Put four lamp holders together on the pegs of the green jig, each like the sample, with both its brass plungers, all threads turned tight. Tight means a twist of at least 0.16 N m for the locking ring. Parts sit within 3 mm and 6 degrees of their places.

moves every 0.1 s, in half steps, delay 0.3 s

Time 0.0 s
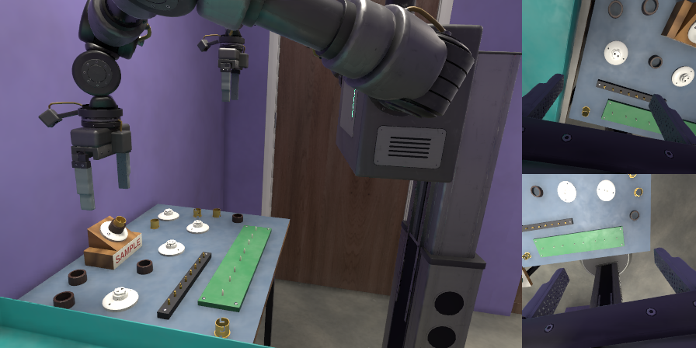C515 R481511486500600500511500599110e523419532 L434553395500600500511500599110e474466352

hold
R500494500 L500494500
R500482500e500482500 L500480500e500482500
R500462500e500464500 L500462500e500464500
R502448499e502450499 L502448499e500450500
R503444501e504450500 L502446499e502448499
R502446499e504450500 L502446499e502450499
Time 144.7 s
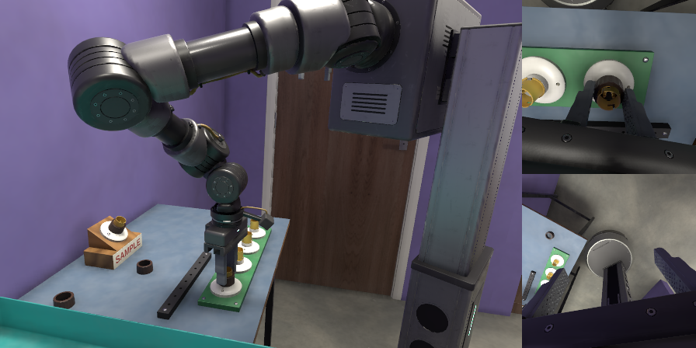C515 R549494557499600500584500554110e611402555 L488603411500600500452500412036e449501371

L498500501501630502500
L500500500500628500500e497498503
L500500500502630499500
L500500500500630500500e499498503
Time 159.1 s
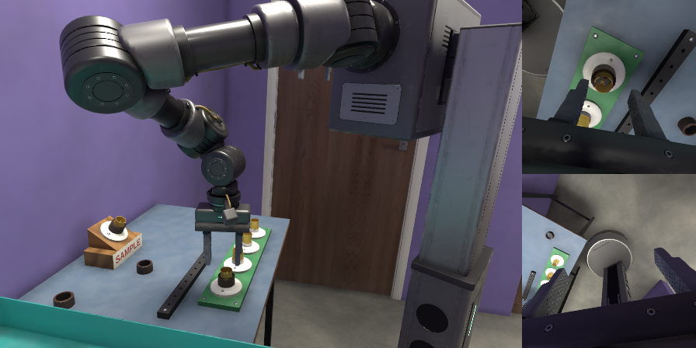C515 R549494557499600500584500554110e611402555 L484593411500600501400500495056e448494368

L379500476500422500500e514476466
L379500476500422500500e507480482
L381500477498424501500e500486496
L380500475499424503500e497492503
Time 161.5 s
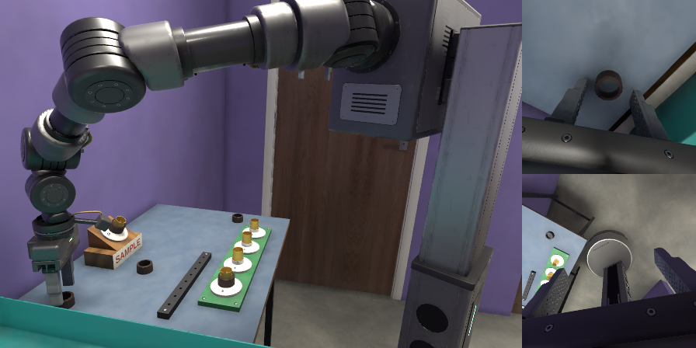C515 R549494557499600500584500554110e611402555 L407607396500600499520499402056e447496372

L502502499500500500460
L500500500500500500460
L500500500500500500460
L500500500
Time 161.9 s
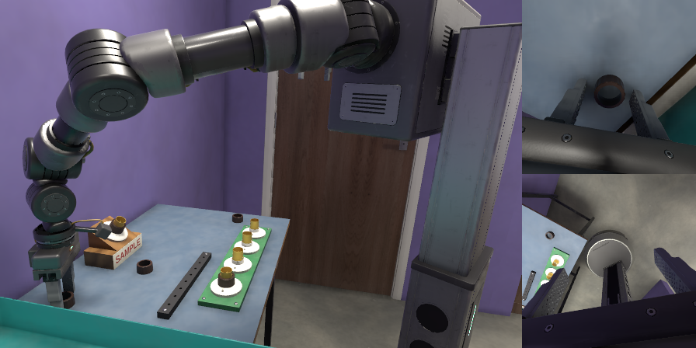C515 R549494557499600500584500554110e611402555 L406610396500600500520500402055e447499374

hold
L500496500
L500484500
L505464502500498500500
L522438510500490500500
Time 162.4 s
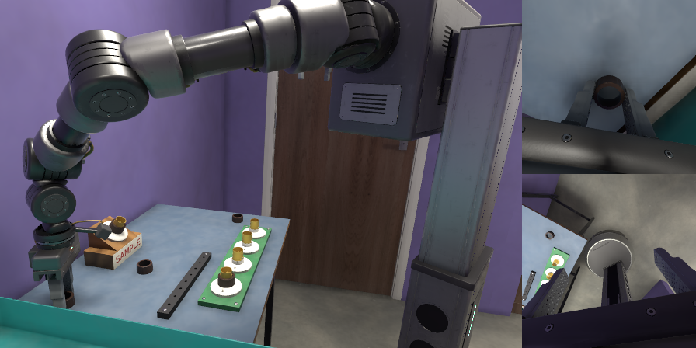C515 R549494557499600500584500554110e611402555 L407610396500600500520500402036e447499374

L543418519500482500500
L572420530500468500500e511448445
L594438542500458500500
L611464550499450498500
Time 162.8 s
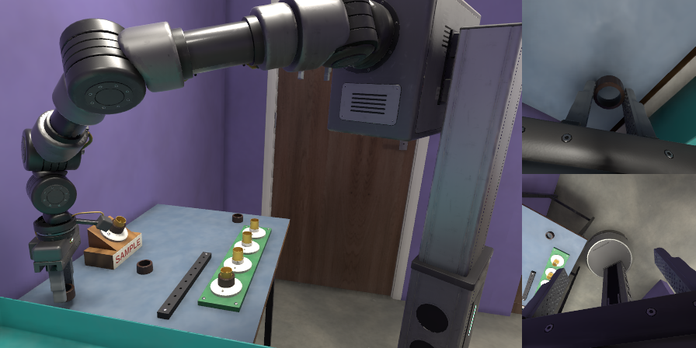C515 R549494557500600500584500554110e611402555 L408604397500600500522500403036e447495370

L616486552499448498500
L619500553501446497500
L619502553501446497500
L619502553501446497500
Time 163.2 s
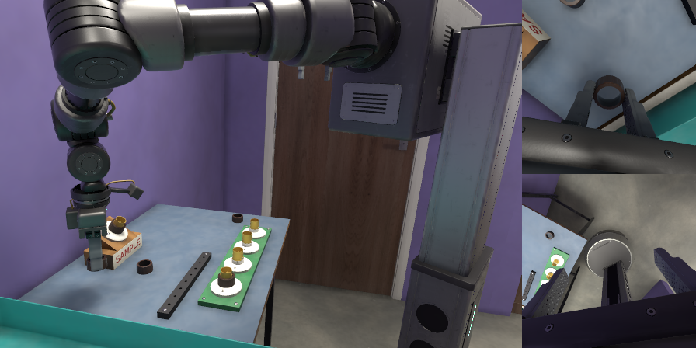C515 R549494557499600500584500554110e611402555 L424591404499600500546500411036e450487361

L619500553500448500500e484518544
L619500553500448500500
L619500553500448500500
L618500551499446498500
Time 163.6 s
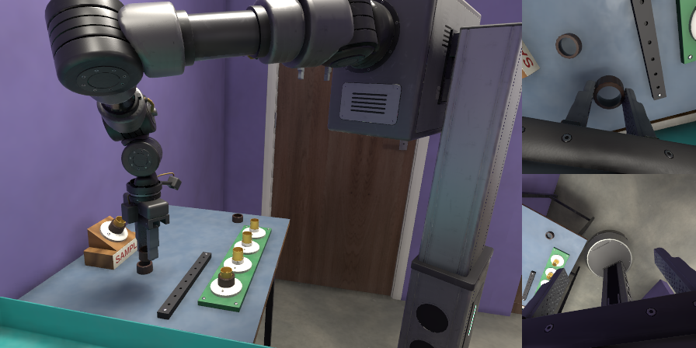C515 R549494557500600500584500554110e611402555 L447591414500600500575500434036e449490363

L616500552499446498500
L608502549499450498500e488540618
L598506545500454500500e491526630
L573512534500464500500e497518608
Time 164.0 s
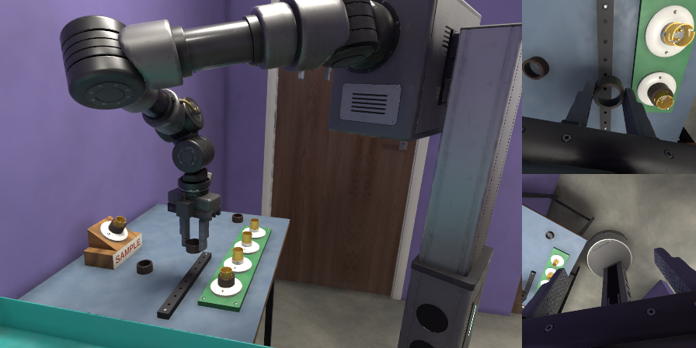C515 R549494557500600500584500554110e611402554 L471591425499600500593501464036e446496376

L549518522500476500500
L524516509
L509508500
hold
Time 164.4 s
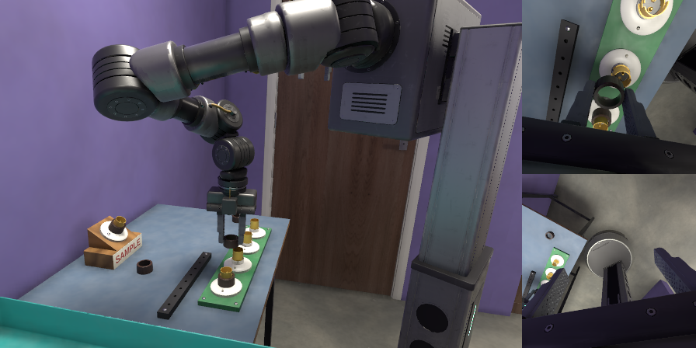C515 R549494557499600500584500554110e611402555 L490592433499600500600501494036e444502399

hold
hold
L501502502
L498506501
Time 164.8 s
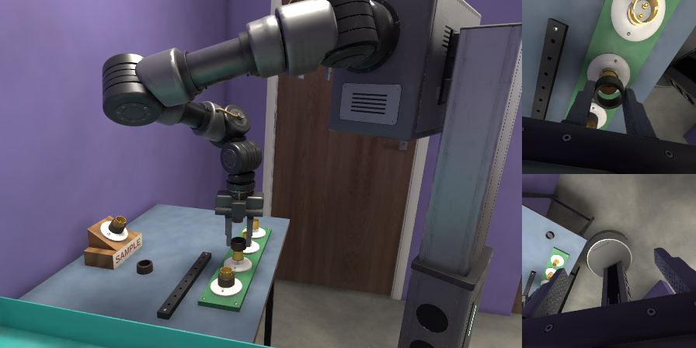C515 R549494557500600500584500554110e611402555 L493595434500600500600500498036e445504403

L498510501
L498512501
L500512500
L500512500
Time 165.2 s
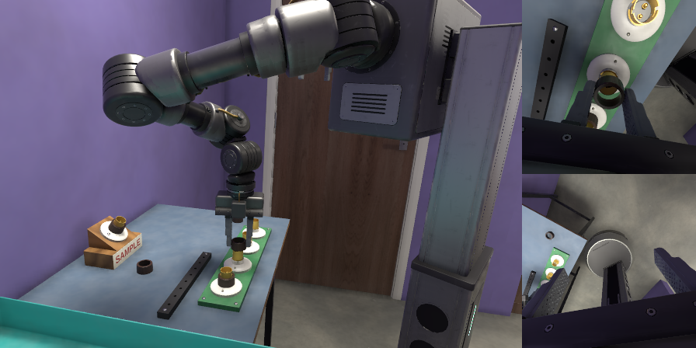C515 R549494557499600500584500554110e611402555 L493595435500600500600500498036e445505403

L500512500
L500512500
L500512500
L500512500
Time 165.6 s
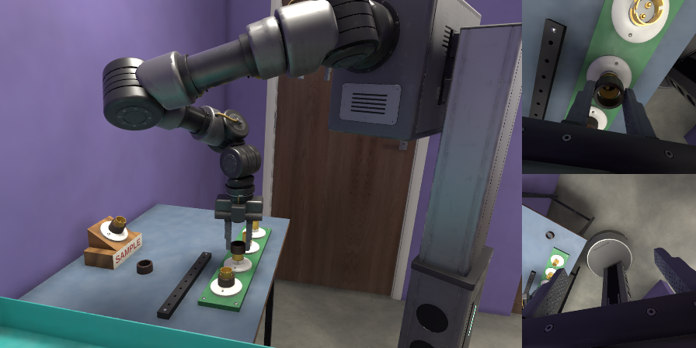C515 R549494557499600500584500554110e611402555 L492597435500600500600500498036e446506402

L500500500
hold
hold
hold
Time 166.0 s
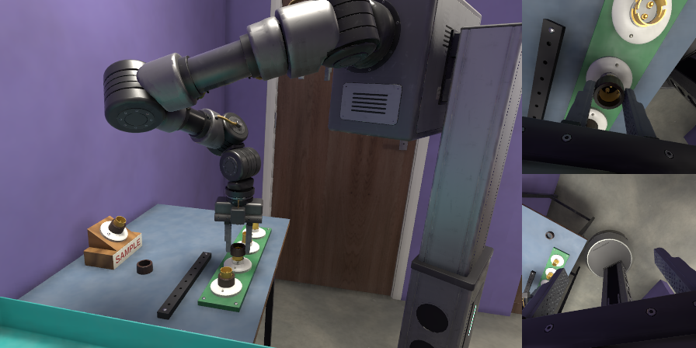C515 R549494557499600500584500554110e611402555 L492599435500600499600500498036e446507402

hold
hold
hold
L500496500
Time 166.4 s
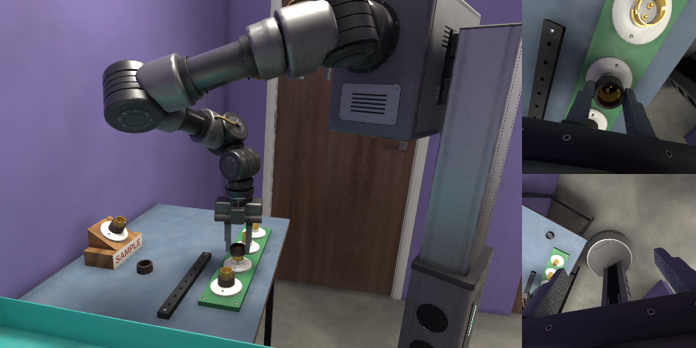C515 R549494557500600500584500554110e611402555 L492599435500600500600500498036e446507402

hold
hold
L501500497
L501506497
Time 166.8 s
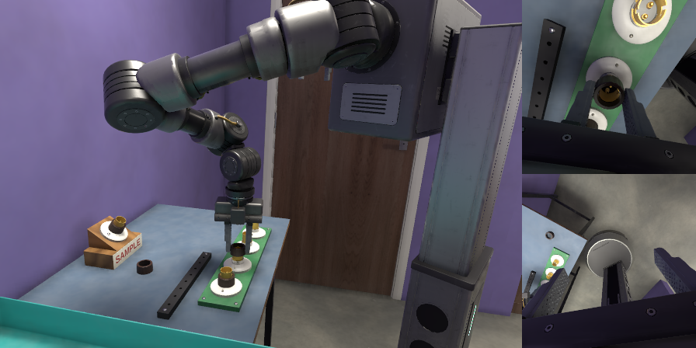C515 R549494557499600500584500554110e611402555 L492599435500600500600500498036e446507402

L499510498
L500514500
L500500500
hold
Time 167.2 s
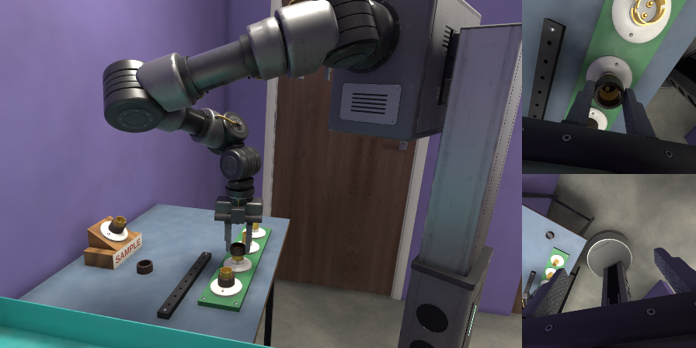C515 R549494557499600500584500554110e611402555 L492598434500600500600500498036e446507402

hold
hold
L502498499
hold
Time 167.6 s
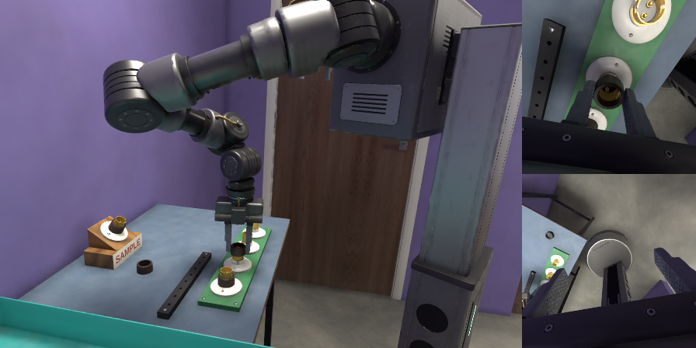C515 R549494557499600500584500554110e611402555 L492598435500600500600500498036e446507402

hold
L500504500
L498506501
L500500500
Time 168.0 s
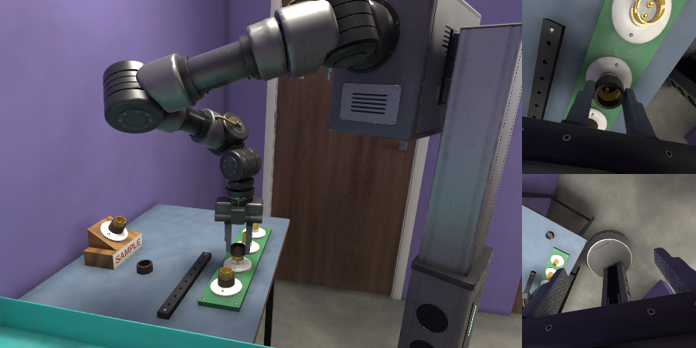C515 R549494557499600500584500554110e611402555 L492599435500600500600500498036e446507402

hold
hold
hold
hold
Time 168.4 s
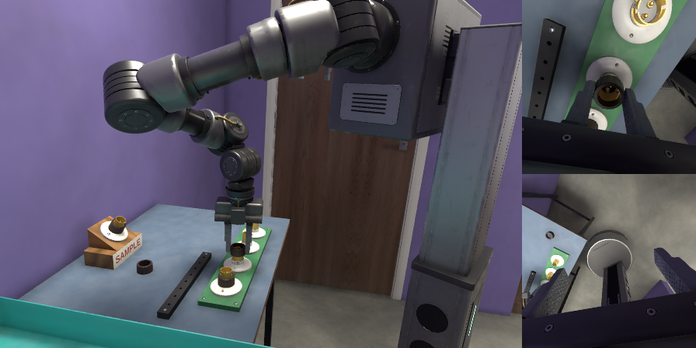C515 R549494557499600500584500554110e611402555 L492599435500600500600500498036e446507402

hold
hold
L500498500
hold
L500496500
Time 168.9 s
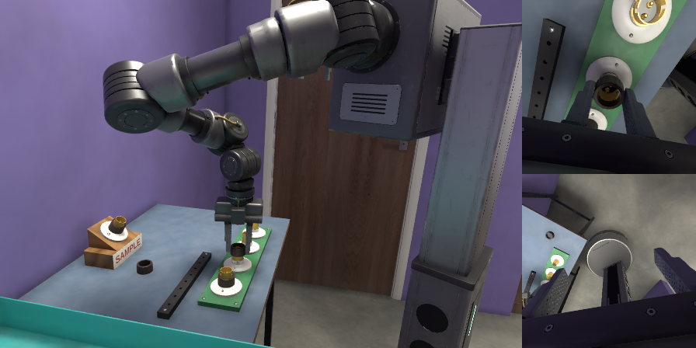C515 R549494557499600500584500554110e611402555 L492599435500600500600500498036e446508402

hold
L500500500
L498508501
L498512501
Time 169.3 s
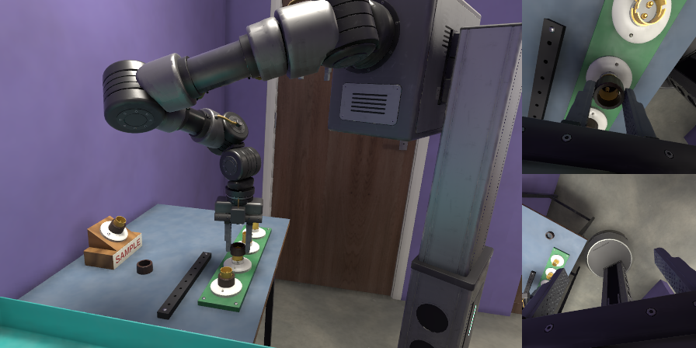C515 R549494557499600500584500554110e611402555 L492598435500600500600500498036e446507402

L500512500
L500512500
L500512500
L500512500
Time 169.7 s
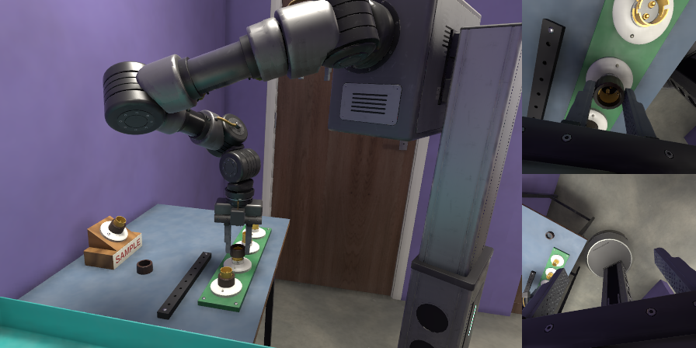C515 R549494557499600500584500554110e611402555 L492600435500600500600500498036e446508401

L502512499
L500510500
hold
L500500500
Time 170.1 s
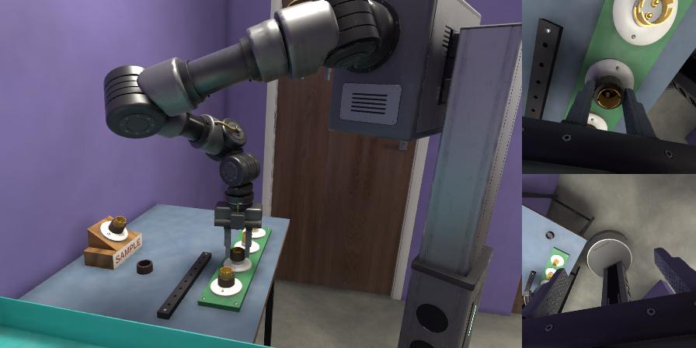C515 R549494557499600500584500554110e611402555 L492602435500600500600500498036e447510401

hold
hold
hold
hold
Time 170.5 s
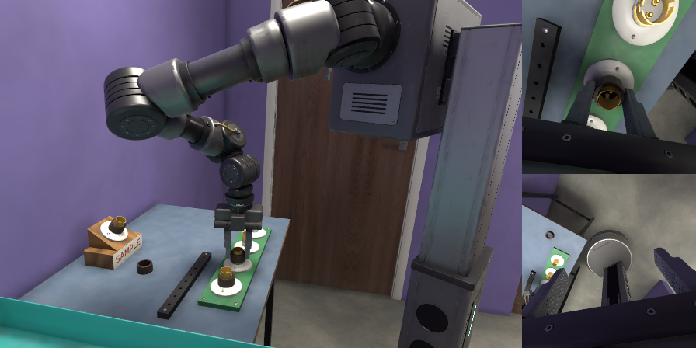C515 R549494557499600500584500554110e611402555 L492603435500600500600500499036e447510400

hold
L500500500500524500500
L500500500500550500500
L500500500500582500500
L500500500500606500500
L500500500500618500500e497494503
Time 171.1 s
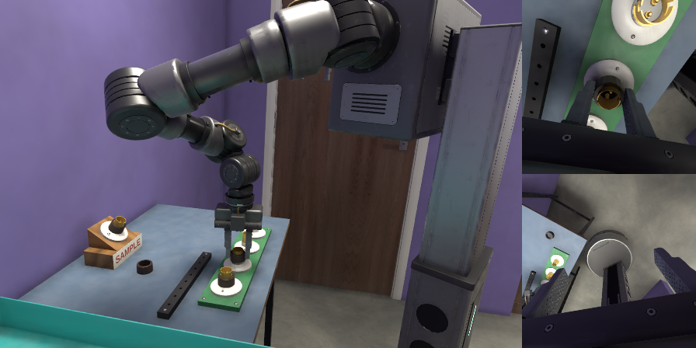C515 R549494557499600500584500554110e611402555 L492603435500600500600500494036e447510400

L500500500500622500500
L500500500500622500500
L500500500500624500500
L499500498500624500500e497494503
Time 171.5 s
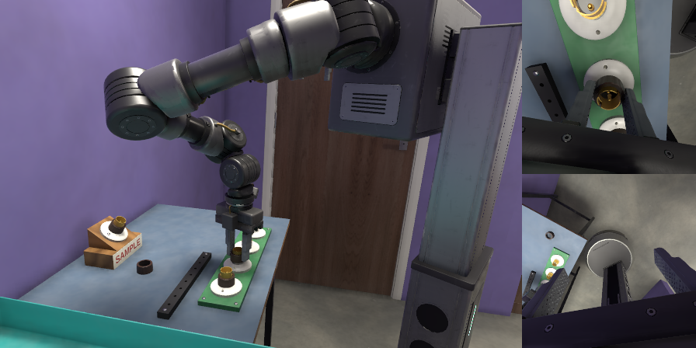C515 R549494557499600500584500554110e611402555 L492603435500600500576500435036e447510400

L499500498500624500500
L500500500500622500500
L500500500500622500500
L500500500500622500500e497496503
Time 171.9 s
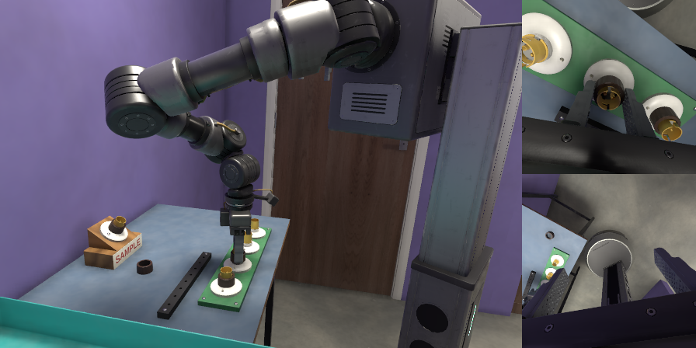C515 R549494557499600500584500554110e611402555 L492603435500600500503500400036e447509401

L499500498500624500500
L499500498500622500500
L500500500500622500500e496494502
L500500500500622500500
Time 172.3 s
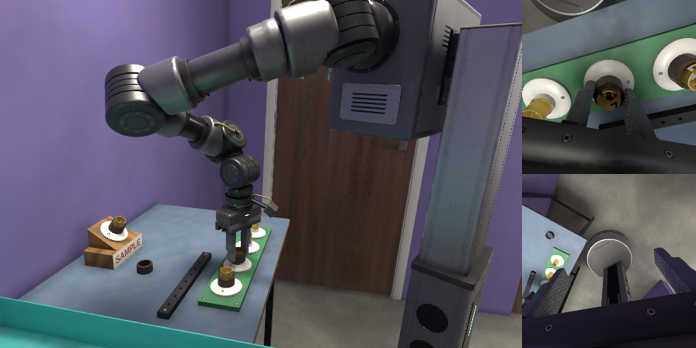C515 R549494557499600500584500554110e611402555 L492603435500600500428500431036e446509402

L500500500500622500500
L499500498500622500500e496492502
L499500498500624500500
L498500501500622500500
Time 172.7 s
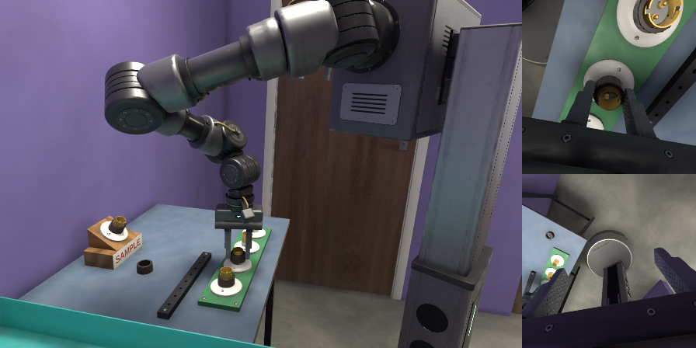C515 R549494557499600500584500554110e611402555 L492603434500600500400500506036e446508402

L498500501500622500500
L498500501500622500500
L498500501500618500500e497492508
L500500500500600500500
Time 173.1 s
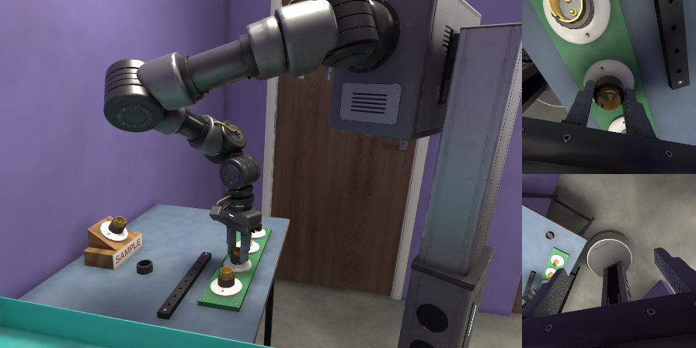C515 R549494557499600500584500554110e611402555 L492603434500600500437500578036e446507403

L500500500500576500513
L500500500500542500500
hold
hold
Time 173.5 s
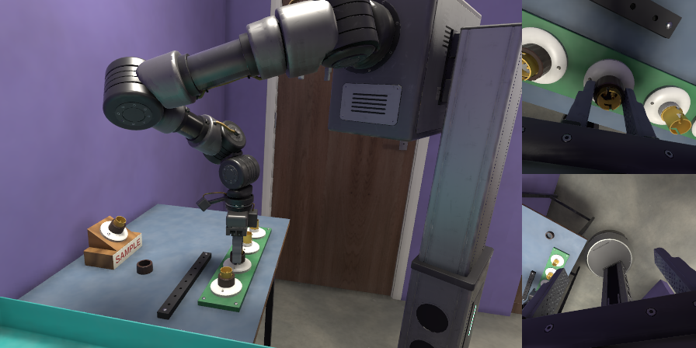C515 R549494557499600500584500554110e611402555 L492603434500600500510500600036e445506403

L500500500500496500500
L500500500500476500500
L500500500500448500500
L502500499500414500500
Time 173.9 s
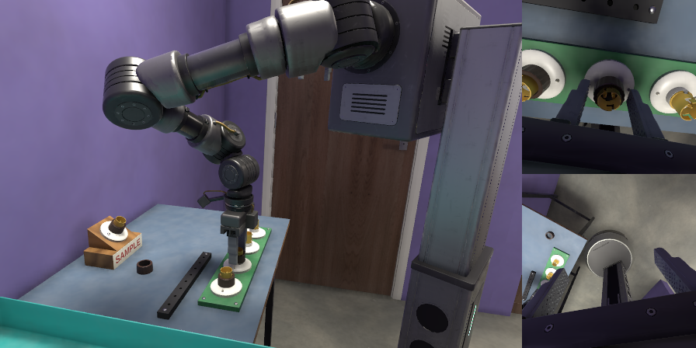C515 R549494557499600500584500554110e611402554 L492603434500600500528500596049e445506404

L502500499500388500500e501500502
L502500499500376500500
L500500500500370500500
L502500499500370500500
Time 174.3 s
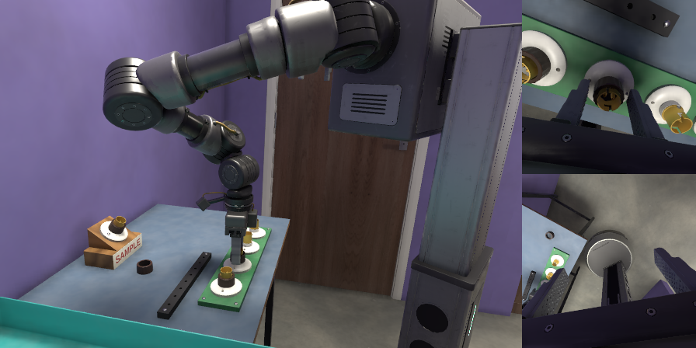C515 R549494557499600500584500554110e611402554 L492603434500600500497500600049e445506403

L500500500500370500500
L500500500500370500500
L500500500500370500500e501502502
L502500499500370500500
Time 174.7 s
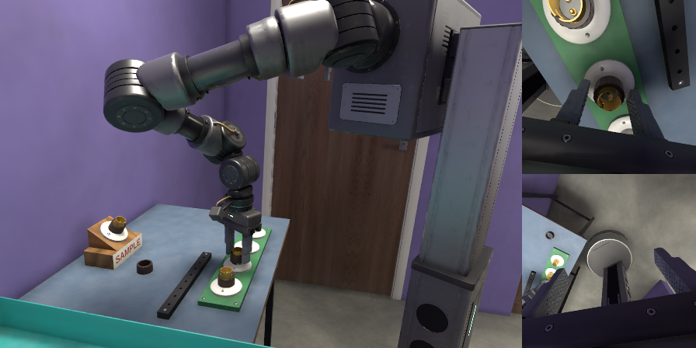C515 R549494557499600500584500554110e611402555 L492603434500600500422500562049e446507402

L501498502500370500500
L500500500500372500500
L500500500500370500500
L500500500500370500500e501500502
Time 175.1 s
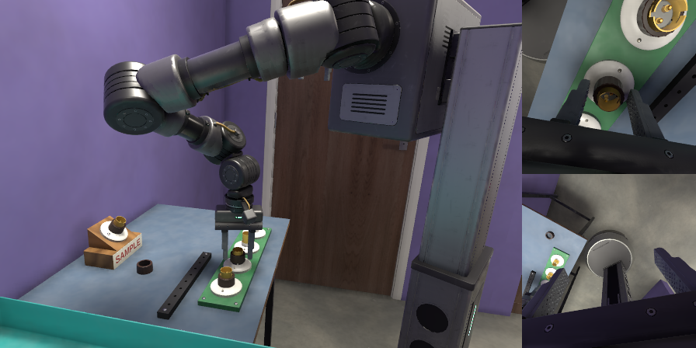C515 R549494557499600500584500554110e611402554 L492603434500600500402500479049e446508402

L500500500500370500500
L500500500500370500500
L500500500500370500500
L500500500499370498500
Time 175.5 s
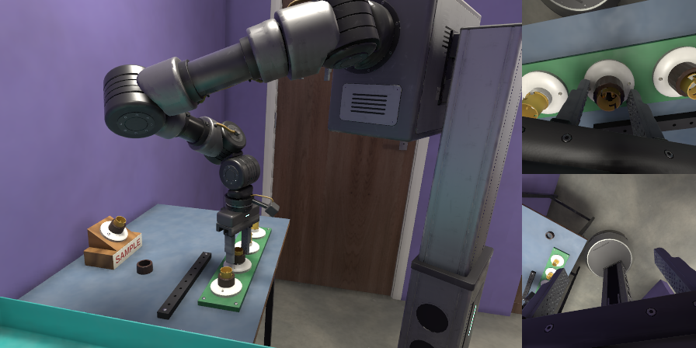C515 R549494557499600500584500554110e611402554 L492603434500600501453500412049e446509401

L500500500499370498500e501498502
L500500500500370500500
L501498502498370501500
L502500499500370500500
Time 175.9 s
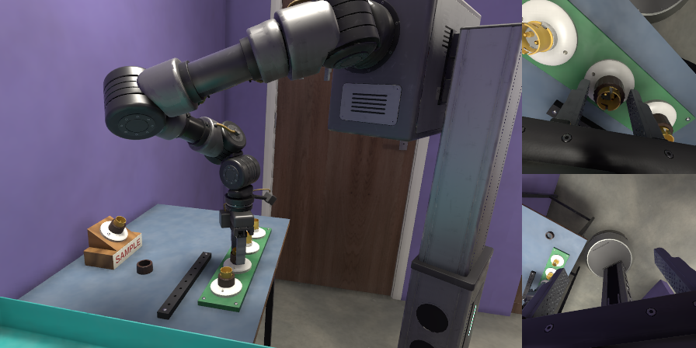C515 R549494557499600500584500554110e611402555 L492603434500600500538500408049e447510400

L500500500500370500500
L500500500500370500500e501502497
L500500500500374500500
L500500500500394500500
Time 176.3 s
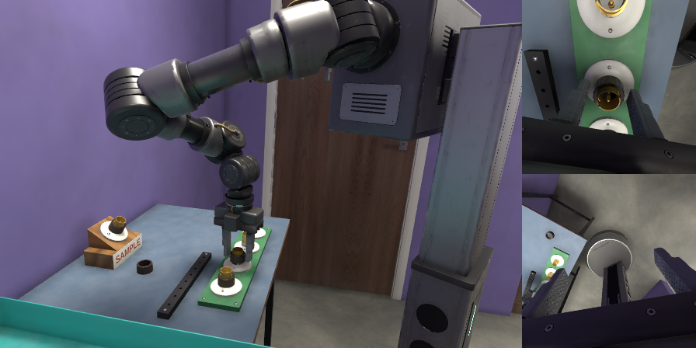C515 R549494557499600500584500554110e611402555 L492603435500600500596500471049e447510400

L502500499500422500500
L500498500500456500500
hold
hold
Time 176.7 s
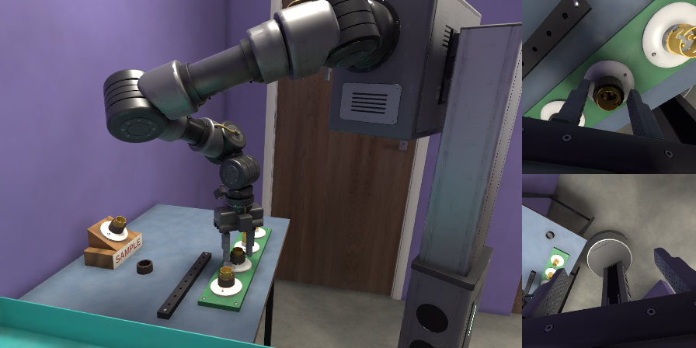C515 R549494557499600500584500554110e611402555 L492603434500600500586500551049e447511399

hold
L500500500500500500460
L500500500500500500460
L500500500500500500460
L502500499500500500463
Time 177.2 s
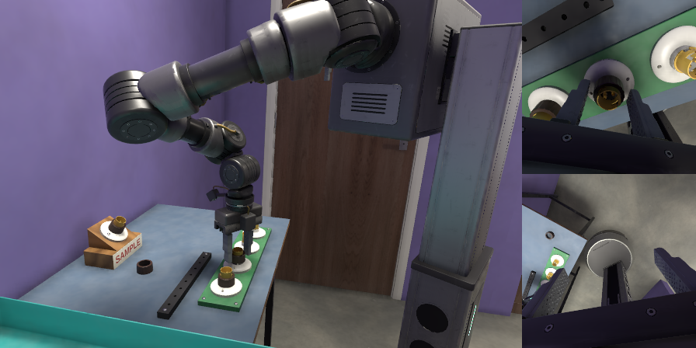C515 R549494557499600500584500554110e611402555 L492603434500600500575500566049e447512399

hold
hold
L500500500500514500500
L500500500500538500500
L500500500500570500500e497494503
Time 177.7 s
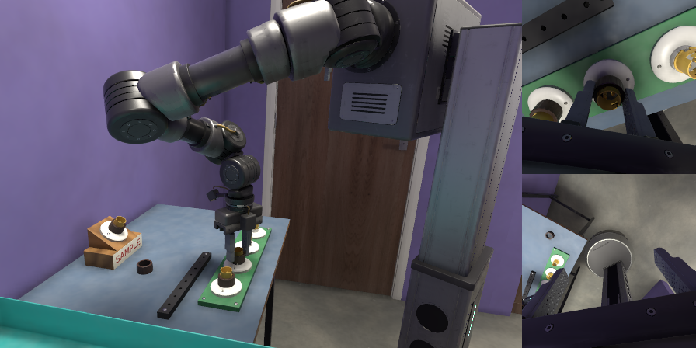C515 R549494557499600500584500554110e611402555 L492603434500600500575500567036e448512399

L500500500500600500500
L500500500500620500500
L500500500500628500500
L500500500500628500500e497494508
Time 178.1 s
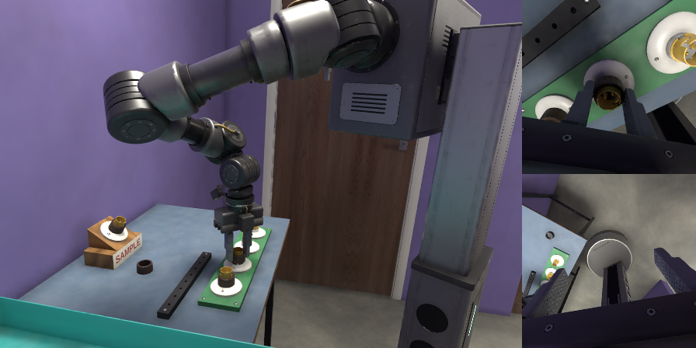C515 R549494557499600500584500554110e611402555 L492603434500600500588500547036e447511399

L500500500500630500500
L500500500500630500500
L500500500500632500500
L500500500500630500500e499494507
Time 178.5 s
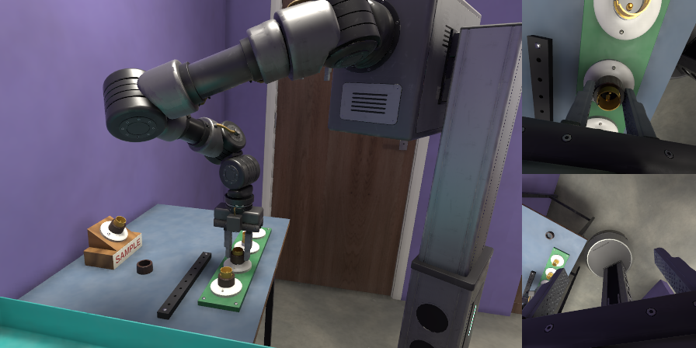C515 R549494557499600500584500554110e611402555 L492603434500600500594500467036e447511399

L500500500500630500500
L500500500500630500500
L500500500500630500500
L500500500500630500500e498496505
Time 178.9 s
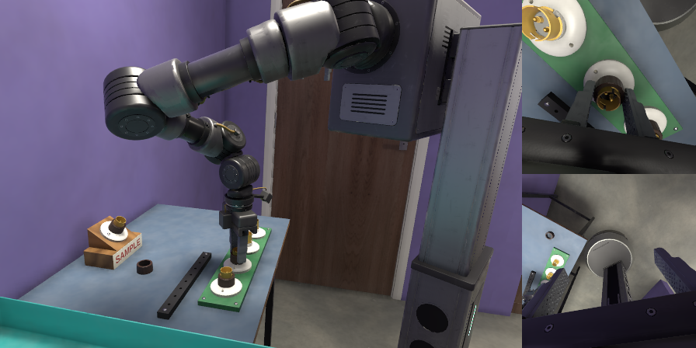C515 R549494557499600500584500554110e611402554 L492603434500600500535500406036e447510400

L500500500500630500500
L500500500500630500500e496494506
L500500500502630499500
L500500500502630499500e497490503
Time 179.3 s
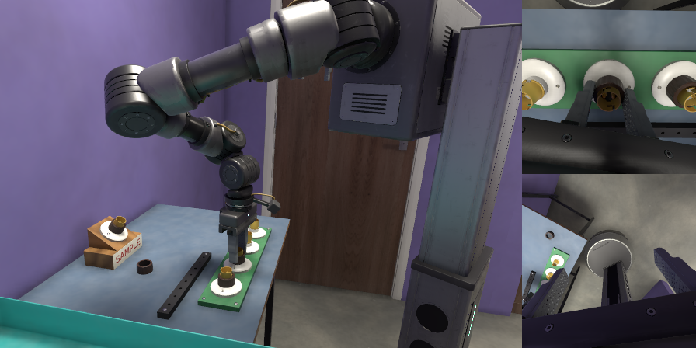C515 R549494557499600500584500554110e611402555 L492603434500600500450500414036e446509401

L500500500500630500500
L500500500500632500500
L500500500500630500500
L500500500500630500500
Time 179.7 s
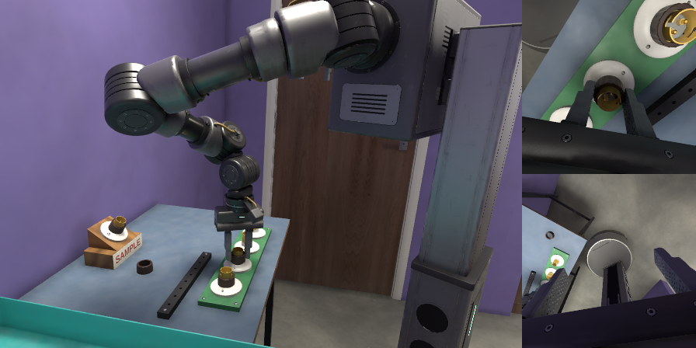C515 R549494557499600500584500554110e611402555 L492603434500600500401500483036e446508402

L500500500500630500500e498494505
L500500500500630500500
L500500500500630500500
L500500500500616500500
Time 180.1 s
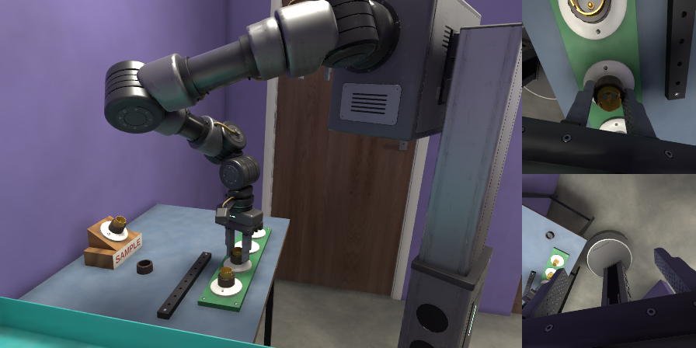C515 R549494557499600500584500554110e611402555 L492603434500600500424500566036e446507403

L500500500500594500500e498494505
L500500500500562500513
hold
L500500500500508500500
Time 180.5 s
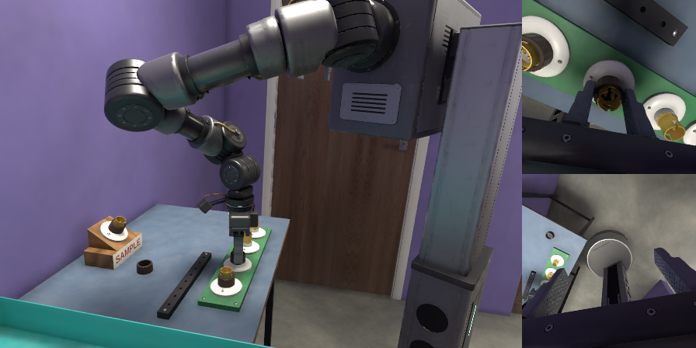C515 R549494557499600500584500554110e611402555 L492603435500600500500500600036e446507403

hold
L502500499500488500500
L501500497500464500500
L500500500500430500500
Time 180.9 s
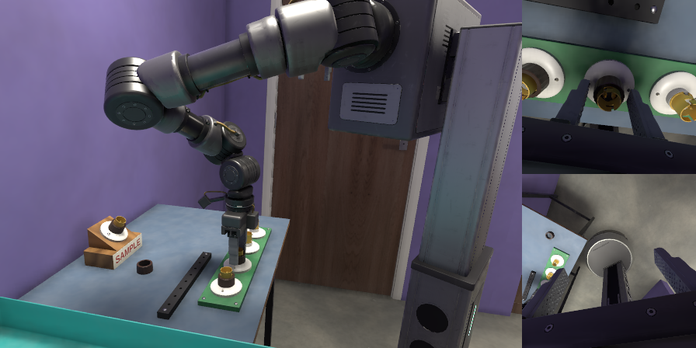C515 R549494557499600500584500554110e611402555 L492603435500600500527500596049e445506404

L500500500500398500500
L500500500500380500500e500502500
L500500500500372500500
L500498500500370500500
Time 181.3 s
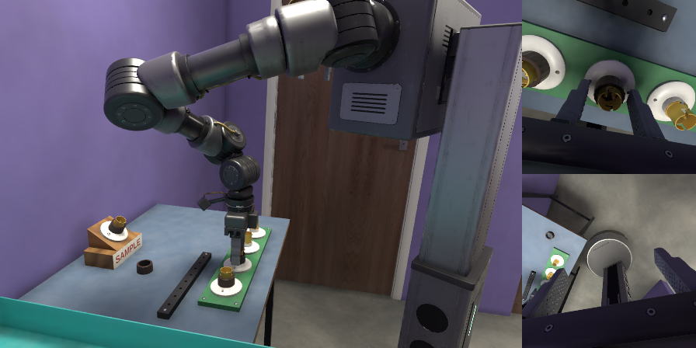C515 R549494557499600500584500554110e611402555 L492604434500600500504500600049e446506404

L500498500500370500500
L500500500500370500500e501502497
L500500500500370500500
L500500500500370500500
